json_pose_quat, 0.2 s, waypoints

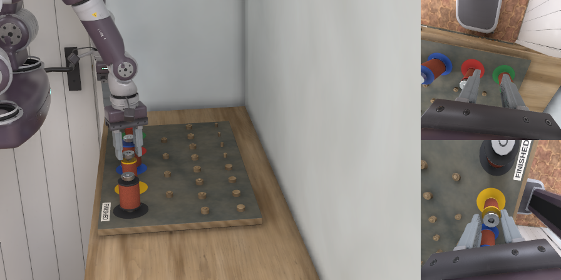R 355 -116 121, 0 0 -100, -95 -31 0, 39. L 297 168 162, 0 0 -100, -1 100 0, 41. Base. Camera 428 -1650 798, 8 92 -39, 100 -10 -2
{"right": {"position": [0.355, -0.116, 0.121], "rotation": [0.002, 0.811, -0.586, -0.001], "gripper": 0.039}, "left": {"position": [0.297, 0.168, 0.162], "rotation": [0.002, -0.004, 1.000, 0.002], "gripper": 0.041}, "base": [0.000, 0.000, 0.000]}

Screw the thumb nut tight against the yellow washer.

{"right": {"position": [0.354, -0.116, 0.120], "rotation": [0.002, 0.930, -0.368, -0.001]}}
